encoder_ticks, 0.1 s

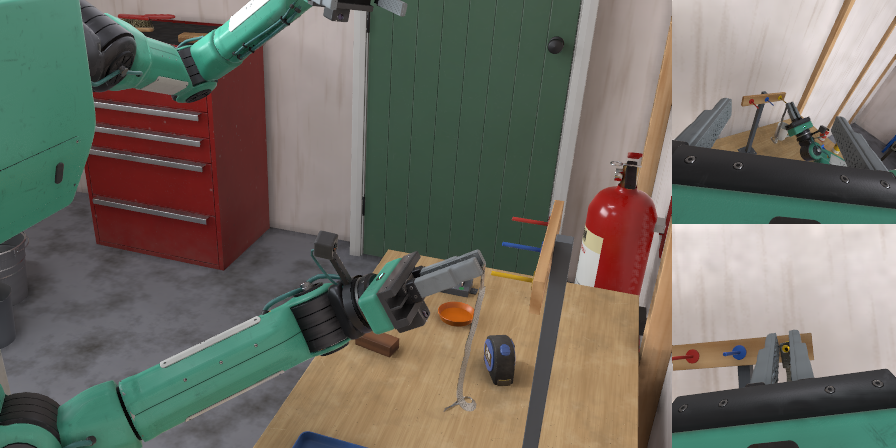R joints 29 -6 -43 81 -105 -42 -82, 713 65 1175, 85 4 53, 0 -100 7, 12. L joints -30 65 61 122 -51 49 -26, 458 433 1386, 72 -69 -7, -68 -72 15, 110. Torso joints 767. Camera 820 -635 1563, -32 84 -44, 93 36 1
2378,1985,1558,2965,856,1565,1119,12,1712,2792,2740,3440,1465,2603,1753,110,767

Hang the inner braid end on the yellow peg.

2388,1983,1559,2948,855,1563,1130,0,1712,2792,2740,3440,1465,2603,1753,110,767
